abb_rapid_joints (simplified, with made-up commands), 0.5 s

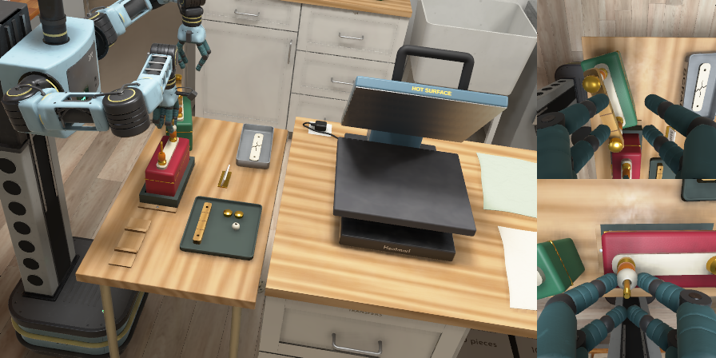R joints 102 15 -91 110 -78 88 5, 341 26 175, 0 0 -100, -1 -100 0, 16, tips 18 -15 131, 19 17 131, -19 8 128, -19 -7 127. L joints 114 72 -88 124 -69 106 55, 361 268 261, 0 0 -100, 100 -1 0, 35, tips 18 26 131, 19 -25 131, -19 -25 131, -19 25 131. Torso joints 653. Base. Camera 736 -1334 1090, -4 79 -61, 99 12 9
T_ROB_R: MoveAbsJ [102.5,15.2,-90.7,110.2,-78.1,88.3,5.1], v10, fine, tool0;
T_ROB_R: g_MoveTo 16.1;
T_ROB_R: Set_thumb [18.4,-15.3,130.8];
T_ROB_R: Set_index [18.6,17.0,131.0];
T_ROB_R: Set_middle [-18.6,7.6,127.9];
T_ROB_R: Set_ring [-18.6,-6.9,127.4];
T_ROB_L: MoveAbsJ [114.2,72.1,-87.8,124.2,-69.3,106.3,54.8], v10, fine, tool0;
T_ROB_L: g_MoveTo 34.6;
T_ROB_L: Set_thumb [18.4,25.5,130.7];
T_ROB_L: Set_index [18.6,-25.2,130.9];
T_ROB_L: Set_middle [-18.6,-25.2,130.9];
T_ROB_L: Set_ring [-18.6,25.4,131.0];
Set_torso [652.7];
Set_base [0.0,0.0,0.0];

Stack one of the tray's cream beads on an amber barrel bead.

T_ROB_R: MoveAbsJ [102.4,15.3,-90.8,110.3,-78.2,88.2,5.1], v10, fine, tool0;
T_ROB_R: g_MoveTo 35.8;
T_ROB_R: Set_thumb [18.4,-25.2,131.1];
T_ROB_R: Set_index [18.6,26.8,131.2];
T_ROB_R: Set_middle [-18.6,21.5,130.9];
T_ROB_R: Set_ring [-18.6,-21.4,130.5];
T_ROB_L: MoveAbsJ [114.2,72.1,-87.9,124.2,-69.3,106.3,54.7], v10, fine, tool0;
T_ROB_L: Set_thumb [18.4,24.9,130.6];
T_ROB_L: Set_index [18.6,-25.3,130.9];
T_ROB_L: Set_middle [-18.6,-25.3,130.9];
T_ROB_L: Set_ring [-18.6,25.0,130.9];
Set_base [-0.1,0.0,0.0];
